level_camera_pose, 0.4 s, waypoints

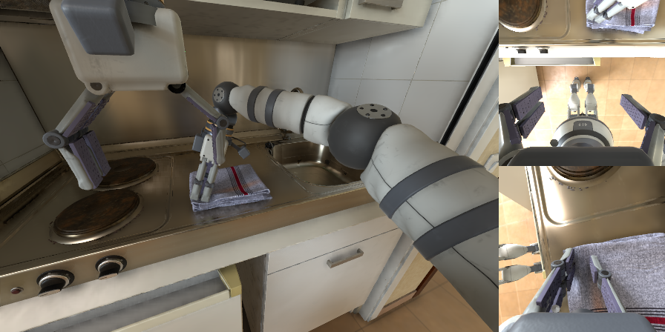R -120 259 374, -32 93 -17, -14 14 98, 27. L -102 100 188, 0 100 0, 94 0 33, 120. Camera 1198, 0 45 89, 100 0 0
R470565343468593483486514598027 L474525297500600500594500533120

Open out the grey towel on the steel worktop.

R470564343468593483486513598008 L475525297
